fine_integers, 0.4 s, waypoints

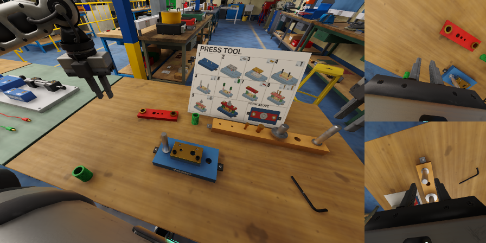R 521 -362 144, 0 0 -100, -100 -5 0, 45. L 360 380 182, 0 0 -100, 41 -91 0, 22. Base. Head 19 46. Camera 116 26 408, 66 22 -72, 32 -95 0
52057,-36218,14426,-22707,21688,40,4541,36024,37993,18246,-30717,-6538,-48,2188,0,0,0,3281,8003

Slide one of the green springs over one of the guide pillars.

52129,-36195,4930,-22713,21696,51,4541,36041,37974,18230,-30717,-6538,-47,2188,-1,-1,-1,3298,7994
